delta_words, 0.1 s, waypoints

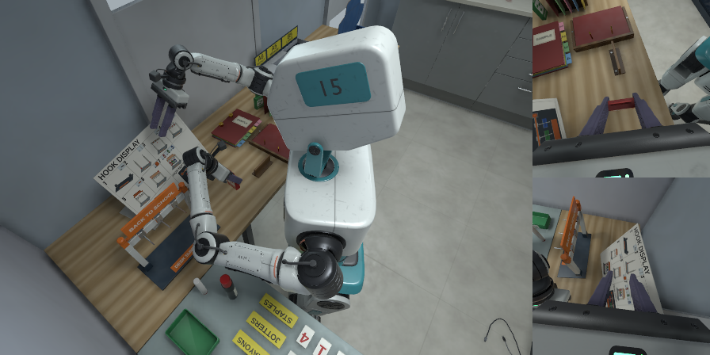R -408 671 736, -48 81 -34, -72 -14 68, 40. L -176 910 702, 34 87 36, 73 -1 -68, 53. Base. Camera 1012, -4 79 61, 100 5 0

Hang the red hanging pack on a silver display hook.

R right 0 tipaway 0 L left 5 up 32 near 42 tipnear 2 ccw 10 close 2 B500500500
